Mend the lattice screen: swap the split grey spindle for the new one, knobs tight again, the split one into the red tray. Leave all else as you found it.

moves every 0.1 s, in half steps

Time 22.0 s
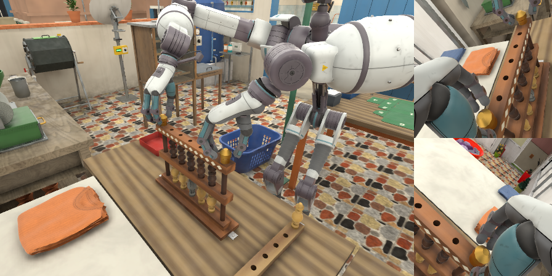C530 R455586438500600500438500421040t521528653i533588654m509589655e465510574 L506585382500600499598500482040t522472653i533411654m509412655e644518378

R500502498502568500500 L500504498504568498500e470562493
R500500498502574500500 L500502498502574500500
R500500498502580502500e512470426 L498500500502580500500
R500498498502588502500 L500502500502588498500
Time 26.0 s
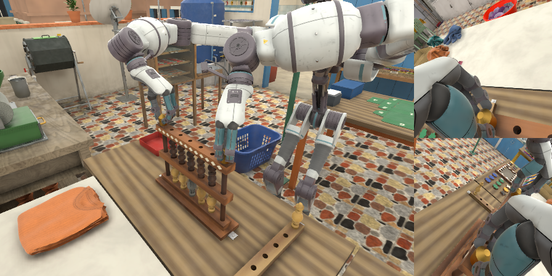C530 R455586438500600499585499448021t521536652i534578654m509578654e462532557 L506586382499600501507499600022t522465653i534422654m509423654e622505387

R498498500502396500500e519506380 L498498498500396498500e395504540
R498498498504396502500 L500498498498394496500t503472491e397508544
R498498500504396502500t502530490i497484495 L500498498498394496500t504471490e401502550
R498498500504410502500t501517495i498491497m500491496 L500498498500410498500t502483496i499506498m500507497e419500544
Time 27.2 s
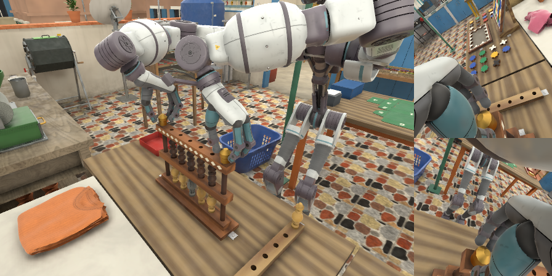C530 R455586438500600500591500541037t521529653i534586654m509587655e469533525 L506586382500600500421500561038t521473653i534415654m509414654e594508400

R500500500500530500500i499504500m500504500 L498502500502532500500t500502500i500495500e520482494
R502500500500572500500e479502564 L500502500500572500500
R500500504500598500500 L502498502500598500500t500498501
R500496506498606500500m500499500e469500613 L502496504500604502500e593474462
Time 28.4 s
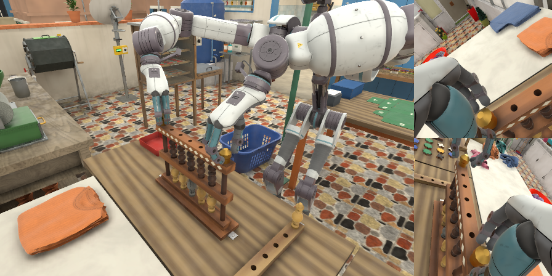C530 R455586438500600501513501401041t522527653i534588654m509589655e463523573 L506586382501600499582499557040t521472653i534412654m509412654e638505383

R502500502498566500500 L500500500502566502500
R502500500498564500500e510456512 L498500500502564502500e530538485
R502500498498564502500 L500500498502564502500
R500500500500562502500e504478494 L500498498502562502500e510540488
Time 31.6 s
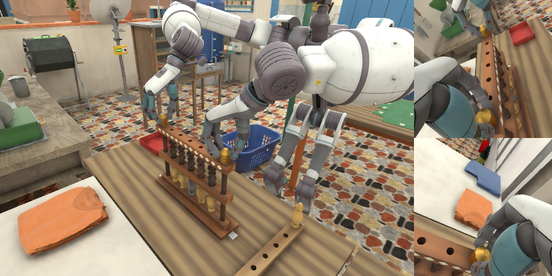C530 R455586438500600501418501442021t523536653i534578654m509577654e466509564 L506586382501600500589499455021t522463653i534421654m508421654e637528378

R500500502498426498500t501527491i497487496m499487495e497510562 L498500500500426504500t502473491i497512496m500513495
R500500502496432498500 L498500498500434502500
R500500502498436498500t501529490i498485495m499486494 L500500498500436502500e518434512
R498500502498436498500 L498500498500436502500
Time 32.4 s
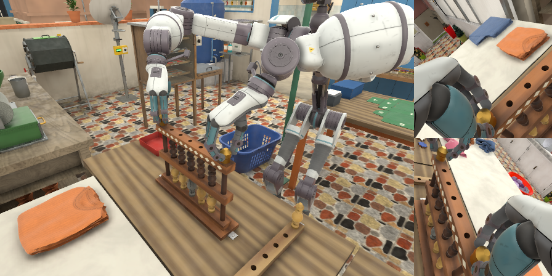C530 R455586438499600500501500400021t522536653i534578654m508578654e463522576 L506586382500600501588500548022t521464653i534421654m509421654e643507381

R498500500500430498500 L498500498500430500500
R498500500500428498500 L500500498498426498500
R498500500500422498500 L498500498498422498500
R498500500502416498500e498528428 L498500498498416498500e423478524
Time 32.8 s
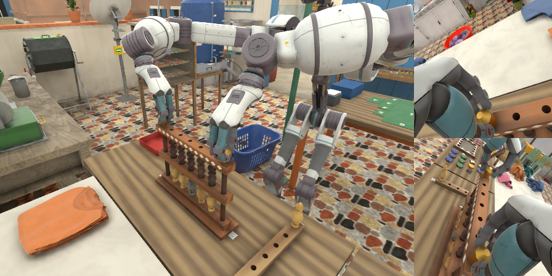C530 R455586438500600499547500412021t522536653i534578654m508578654e461531569 L506586382500600501556500583022t521464653i534422654m509422654e633508383

R498500500502408500500 L500500496498408498500
R498498500502400500500e508514394 L500500496498400498500e397484538
R498498500502398500500 L500500496500396498500
R500500500502396502500e523492378 L500498496500394496500e397508542
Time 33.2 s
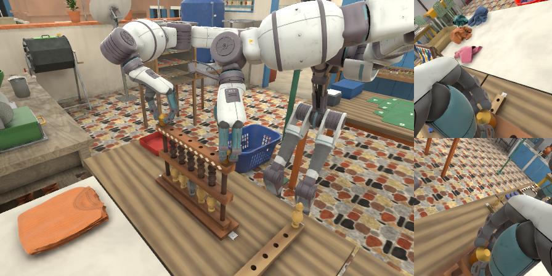C530 R455586438501600498597499474021t522536652i534578654m508578654e462535548 L505586382498600501478499598022t520464653i534422654m509422654e614505390

R500500498504396502500e529482381 L502498496500394496500e399512542
R498498498504400502500t501523493i497488496m500487495 L502498498498398496500t502475492i499510497m500511496e407496552
R500498500504424502500t500509498i499495499m500495499 L502498498500424496500t501490498i499504499m500504499
R500498500502454502500t500499500i501500500m499500500 L502498500500454498500t501500500i500499500m500499500
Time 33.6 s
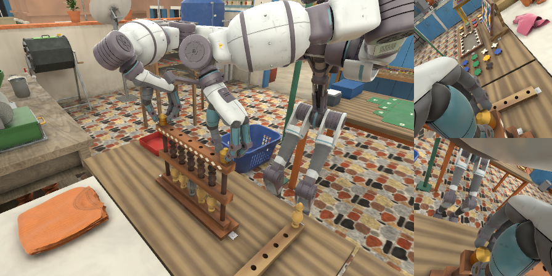C530 R455586438502600499593499537023t521535653i534578654m508579655e468533528 L505586382499600500425499566023t519466653i534423654m509422655e597506399

R500498500502480504500i501501500m500501500 L502498500500478498500t501500500
R500500500502494504500i500501500 Lt501500500i500498500
Rt500500499i499501500m500501500 Lm500499500
Rt500498500i499502500m500503500 Lt502500499i500497500m500497500
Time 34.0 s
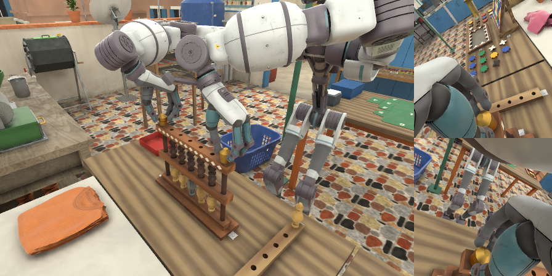C530 R455586438500600500591500542026t522534652i534580654m508580655e468533525 L506585382500600500421500561028t519468654i534421654m509420654e595508399

Rt500494500i500507500m500507500 Lt502504499i500493500m500493500
Rt500493500i500508500m501509499 Lt503506499i500492500m500492500
R500500500500516500500t500496501m501506500 L500500500502516500500t502504500e510488498
R500500500500556500500m501502500e483502544 L500500500502556500500
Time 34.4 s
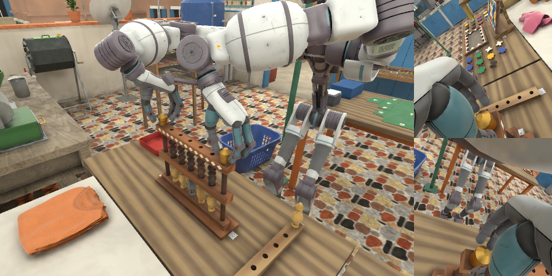C530 R455586438500600500594500533041t521527653i534588654m509589654e468533526 L506586381500600501427500568041t522474653i534413654m509412654e595507399

R500500502500590500500e474500585 L500500502500588500500t500499500
R500498504498604500500 L502498504500602500500t499499500
R500496504496606500500e471498619 L502496504500606502500e597478462
R502500502496606498500 L504500500502606502500
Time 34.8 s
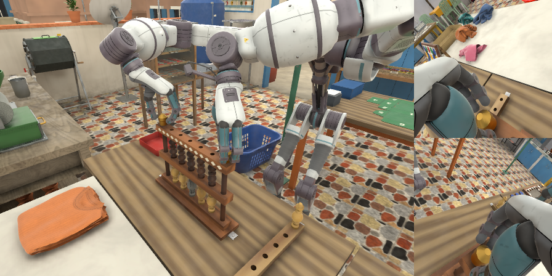C530 R455586438499600501591502459041t521528654i534589654m509589654e463533546 L505585382501600500493500600040t521473653i534412654m509412654e611501393

R502498500496602498500e485488618 L502502500502604502500e605502460
R500498498496598498500 L502500498502598502500
R500498500496592500500e500472592 L502500500502592502500e593522466
R502500502496582500500 L502500500502582504500
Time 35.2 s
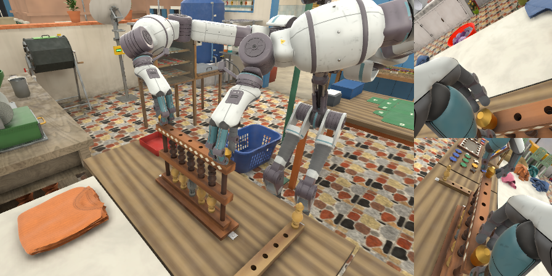C530 R455586438500600502543502410041t521528654i534589654m509589654e462529567 L506586382502600500560499580040t521473653i534412654m509412654e631503385

R502498500496574500500 L500498500502574504500e564510483
R502500500496570500500 L500502498502570502500
R500498500498568500500e509456530 L498500498502568502500e542522487
R500500500498564500500 L500502498502566502500
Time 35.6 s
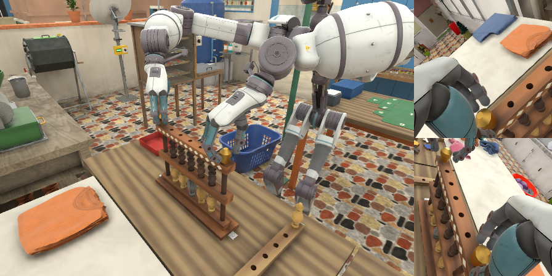C530 R455586438501600501493501400041t521528654i534589654m509589654e463521576 L506586382501600499592499540040t521473653i534412654m509412654e641507382

R500500500498562502500 L500500498502564502500
R502500500500562502500e504480498 L500500498504562502500e516542486
R502500498500562502500e498504490 L500500498504562502500e504542488
R500500498500562502500 L498500500502562500500
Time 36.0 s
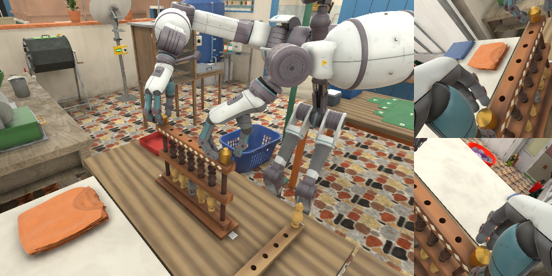C530 R455586438501600500449500414041t521528654i534589654m509589654e464517576 L506585382500600499600500495040t521473653i534412654m509412654e645515379

R498502500500564502500 L498504500502564500500
R500498498500568502500 L498502500502568500500e468564491
R500500498502572502500e505476442 L500500498502572500500
R500500498502580502500 L500500500502580498500
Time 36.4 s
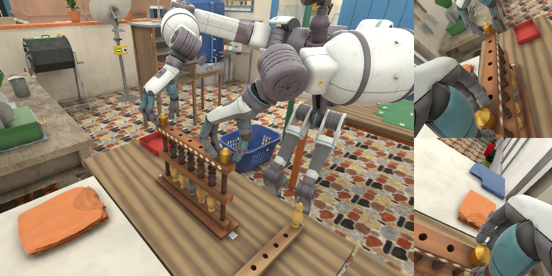C530 R455585438501600499413500451041t521528654i534589654m509589654e464515568 L506585382500600499584500446040t521473653i534412654m509412654e639528377

R500494496502588502500e512466412 L498494500502588500500
R500508500504594500500 L500508502502594498500
R498502498502600502500e521482390 L496502500502600498500e385520533
R498502498504604502500 L498502502500604496500
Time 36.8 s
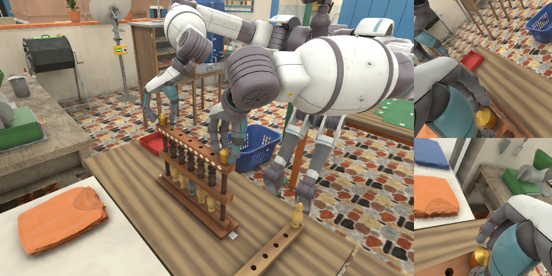C530 R455586438501600498402501519041t521528654i534589654m509589654e467511549 L506586381499600500529501404040t521473653i534412654m509412654e620535381

R500498500504606502500e529492389 L498498502500606496500e367500555
R502500500504594500500t500505499i499498500m500498500e534476405 L498498504500594496500t500498500i500501500m500502500
R502498500504564502500t500508499i499494500m500494500e530474433 L498496504500564496500t500495500i500504500m500506500
R502496500504534502500t500511500i500491500m500491500e519484460 L502498502498536498500t500492500i500508500m500509500
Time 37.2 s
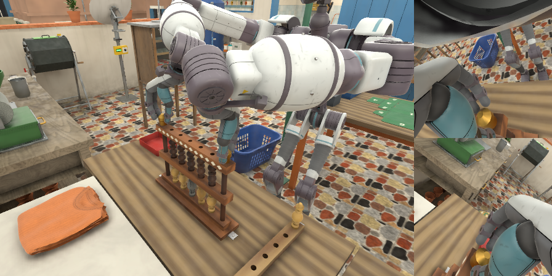C530 R455586438500600499429501570033t521531653i533585655m509585654e472507531 L505586382499600501472501404034t521470653i534415654m509416654e598535391

R502498500502514500500t500499500i500490500m500490500 Lt500490500i500510500m500506500
Rt501507498i500499499m500499499 L500498502i500503500m500505500
Rt502521493i499496497m499496496 Lt500503500i500503500m501500500
Rt504537486i498489495m499489493 Lt502489497i499505499m500506498
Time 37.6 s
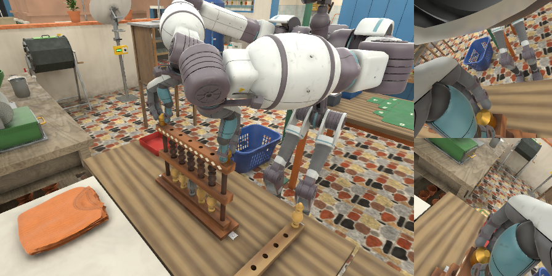C530 R456586438500600500431500572024t521535652i533579653m509579652e473507528 L506585382500600500468500405026t521467653i534421654m509419655e596535392

Rt505541483i498485494m499486493 Lt503472491i498513496m499514494
R496498504500484500500t505541484i498483495m499484494 L500500500500484498500t505458483i497519493m498521491
R496498504500444500500e491482546 L500500500500444500500t505459482i497519492m499520490
R496498504500410500500t505540483 L500500502498410500500t505458482i497521492m499522490e601500450
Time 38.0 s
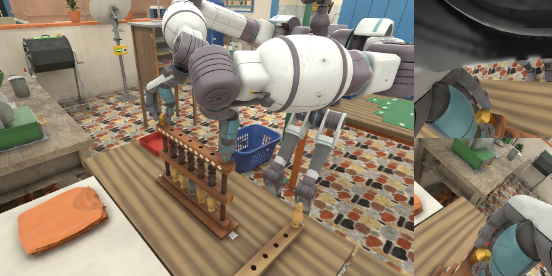C530 R456586437500600500414500551021t521536652i534578653m508578652e472505532 L506586382500600500495500400021t522463652i534422654m509421654e601535389

R498498504498398500500t506541483 L500500502500398502500t504460483
R496500504498394500500i497483494m500484493e473504609 L498500500500396502500t504461484i497519493m499521491e625494453
R496500504498394500500 L498500500502394502500t504464485i496517494m499519492
R496500504498398498500t505539483e479520612 L498500500502396504500t503466487i497516495m499518493e617472473
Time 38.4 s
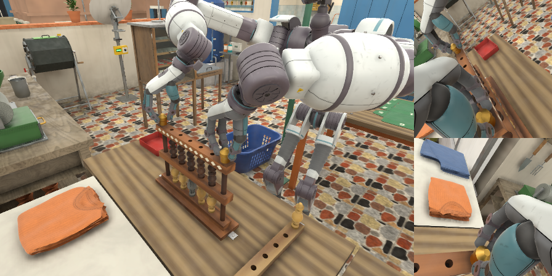C530 R456586438500600501403500478021t522537652i534579653m509578653e468505553 L506585382502600500566499425021t522463653i534422654m508421654e625534380

R496500504498406498500 L498500498500406504500t502468488i497515495m500517493
R496500502498414498500t503538484i497483494m499485494 L498500498500416504500t502470489i498515495m500515493e576448494
R496500502498424498500 L498500498500424504500t501471490i497514496m500515494
R496500502498430500500 L498500498500432502500t501473491i497513496m499514494
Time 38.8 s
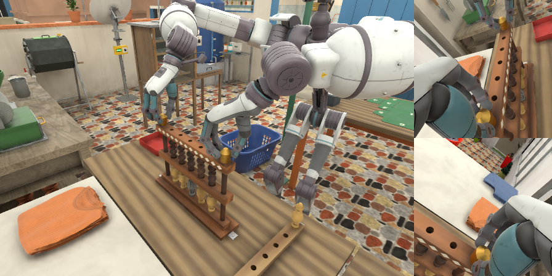C530 R455586438500600501433500426021t522537652i533579654m508578653e465510570 L506585382501600500597499475022t522464653i534422654m509421654e642523378

R496500502498434500500t503537485i498483494 L498500496500436502500t501473491i497512496e522438511
R496500500498436498500e497522532 L498500496500436502500t501475492m499513495
R496498500498438498500 L500500496498438500500i498511496
R496498500498438498500 L498500496498438500500t501473491i498513496m500514495
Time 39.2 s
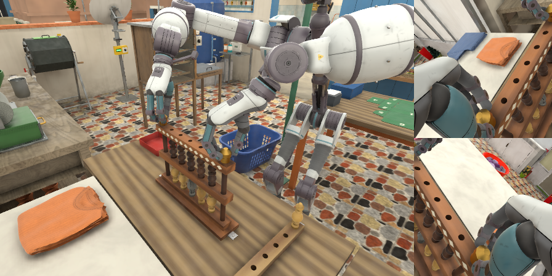C530 R455586438499600500468500405021t522537652i534579654m508579653e464515576 L506585382500600501599499516022t522464653i534423654m508421654e644509381

R498498500500438498500e494524502 L500500496498438500500t501472490m500514494e488480508
R498500498500436498500t503535485 L500500496498438500500t501471490e484520496
R498500498500434500500 L500500496498436500500e474526495
R498498498500434500500 L500500496498434500500
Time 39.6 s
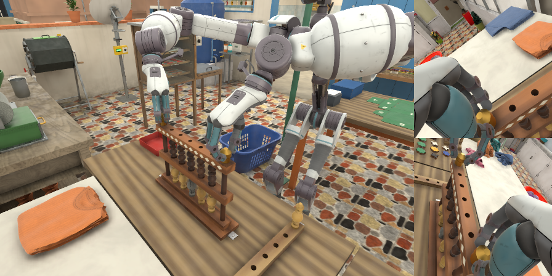C530 R455586438499600500520500402021t522538652i534579654m508579653e463522575 L506585382500600501577500564022t522464653i535423654m509421654e640509381

R498500498500428498500e493534456 L500500496500428498500
R498500498500420498500 L500500496500420498500
R500498498502414500500 L500500496498414498500t500472491e415476528
R500498498502404500500 L502500496498406498500
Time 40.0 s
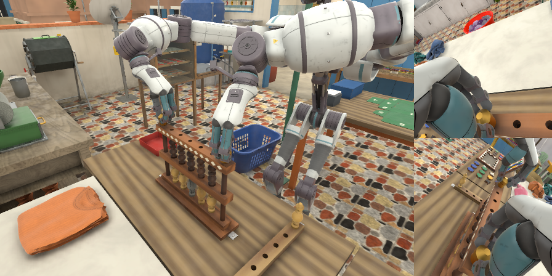C530 R455586438500600499572500431021t522538652i534579654m508579653e462529563 L505585382499600501528499596022t521464653i534423654m509421654e627506385

R500498498502398500500e511514386 L502500496498398498500e393488540
R500498498502396500500 L502500496498394496500
R502498498502394502500t502535486e525500379 L504498498498394496500t501473491i498510497m499512495e397510542
R502498498502394502500 L504500498500394496500e403504548
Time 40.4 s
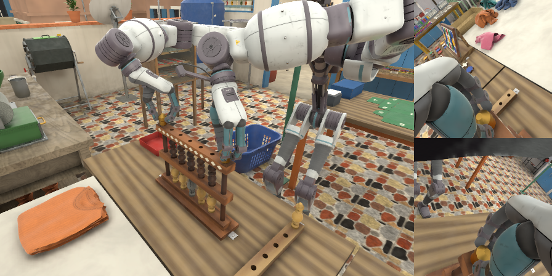C530 R455586438501600498600499501021t521538652i534579654m508579653e464532540 L505585382499600500452499588022t520465653i534424654m509421654e607506393

R502498500504406502500t501522493i498489497m500490496 L504498500500408496500t501484495i499505498m500507497e419498546
R502498500504436502500t500504499i500498499m500498499 L504498500500436496500t501497500i500501500m500501500
R502498500504466504500t501500500i500501500m500501500 L504498500500464498500t501500500i500499500m501500500
R502498500502486504500t501500500 L502498502t501500500m500499500
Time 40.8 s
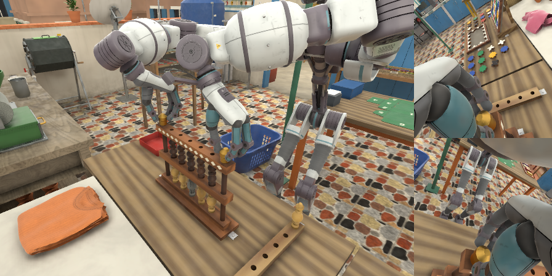C530 R455585438501600500591500541025t522535653i534581654m508580653e468531526 L506585381499600500421499561026t519468654i534424654m509421655e595508399

Rt500500499i500501500m500501500 Lt501499500i500498500
R500500502i500501500m500501500 L500500502500500498500t501499500m500498500
Rt500498499i500504500m500504500 Lt501502500i500495500m500496500
Rt500492500i500507500m501509500 Lt501506499i500491500m500493500
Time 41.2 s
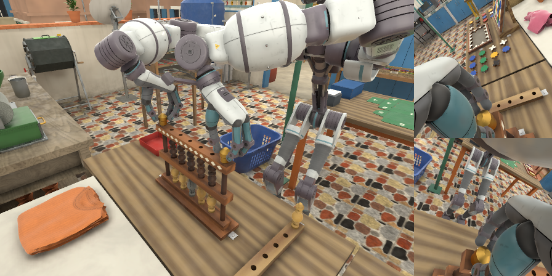C530 R455585438500600500591500542030t521533652i534584654m508583653e469531525 L506585382500600500421500561031t520469654i534420654m509417655e594508400

Rt500491501i500506501m501508501 Lt501506499i499491500m500493500
Rt500495501m501504501 Lt501503500
R500500500500510500500t500499501m500500501 L500500500500510500500t501500500e506490500
R500500500500548500500m500499500e487500538 L500502500500548500500e532474491
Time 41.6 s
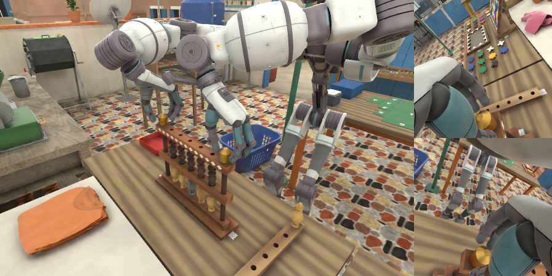C530 R455586438500600500594500535042t521527653i534588655m509589655e468531526 L506585381500600500425500566041t521473653i534412654m509412655e595507400

R500500500500584500500t500501500 L500500500502584500500t500499500
R500498504498602500500e470502601 L502498504500602500500e583468468
R502498504498606498500 L502498504500606502500
R502496502496606498500e477492624 L502498502502606502500e601488460
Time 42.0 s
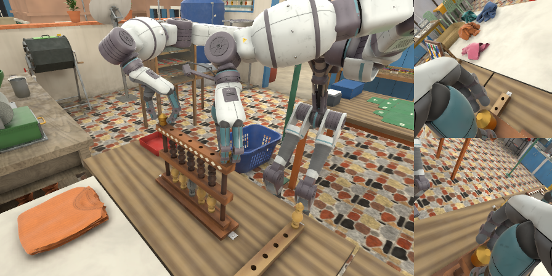C530 R455586438499600502593501463041t521527653i534588655m509589654e463532544 L505585382501600500490500599041t521473653i533412654m509411655e610501393

R500498500496604500500 L502500498502604502500
R500498500496600500500e491480612 L502500498502598502500e603510462
R500500500496594498500 L502500498502594502500
R500498500496584498500e504468578 L502498500502586504500e583522472
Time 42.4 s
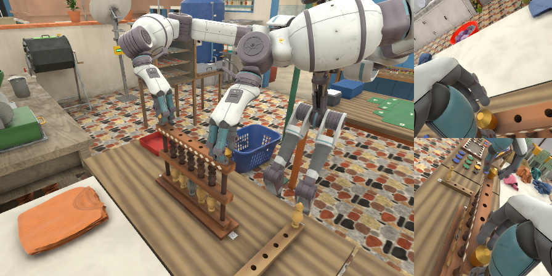C530 R455586438500600502545501411041t521527653i534588655m509589654e462527566 L506585382502600500558499582041t521473653i533412654m509411655e630503385

R502498500496576500500 L502500500502576504500e568512482
R502498500496570502500 L500498500502570504500
R500500502498566500500 L500500498502568502500e544524485
R500498500498564500500 L500502496502566502500
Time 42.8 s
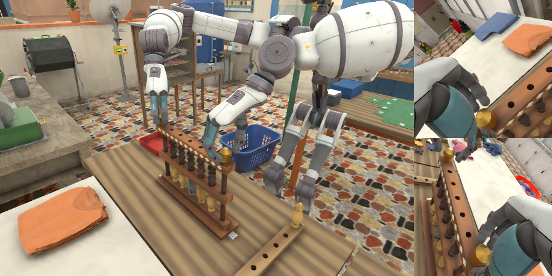C530 R455585438501600501495501400041t521527653i534588655m509589654e464519575 L506585382501600499591499542041t521473653i533412654m509411655e641506382

R500498498498564502500 L498500498502564502500
R502502500500564502500e504484500 L500502498502562502500e518548484
R502500498500562502500e496514494 L500500498502562502500e506542488
R500500498500560502500e492528488 L500500498502562500500
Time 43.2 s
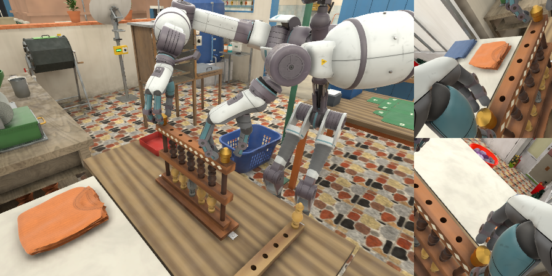C530 R455585438501600500451500413041t521527653i534588655m509589654e464515576 L506585382500600499600500497041t521473653i533412654m509411655e645515379

R498500500500562502500 L498500498502562500500
R498500500500568502500 L498502500502566500500e472562491
R502498498500572502500e505476444 L500502498502572500500
R502498498502578502500 L500500498502578500500
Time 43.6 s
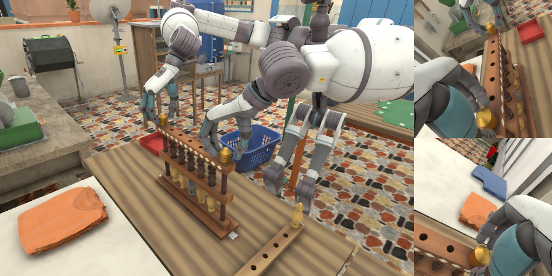C530 R455585438501600499414500448041t521527653i534588655m509589654e464515569 L506585382500600499586500449041t521473653i533412654m509411655e639527377

R500498498502586502500e512472412 L500500500502586498500e420546510
R498502498504594500500 L498504502502594498500
R496500498504600500500e521480390 L496502502502600498500e383522531
R498502500504604502500 L496502500500604496500
